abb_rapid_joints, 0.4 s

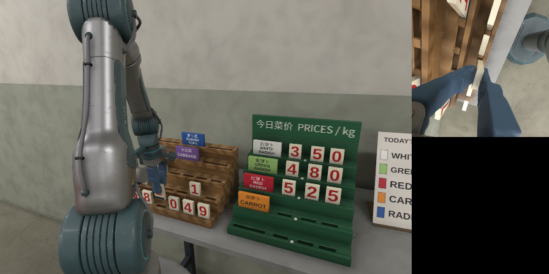R joints -28 22 124 -4 30 -59, 430 204 105, 7 0 -100, -100 0 -7, 11. Torso joints 138. Base. Camera -222 -318 593, 84 42 -35, 42 -90 -6
MoveAbsJ [-28.1,22.3,124.0,-3.5,30.1,-58.7], vmax, fine, tool0;
g_MoveTo 10.6;
Set_torso [137.7];
Set_base [0.0,0.0,0.0];

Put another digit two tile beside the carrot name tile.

MoveAbsJ [-17.6,14.4,125.8,-1.9,36.1,-70.6], vmax, fine, tool0;
g_MoveTo 0.0;
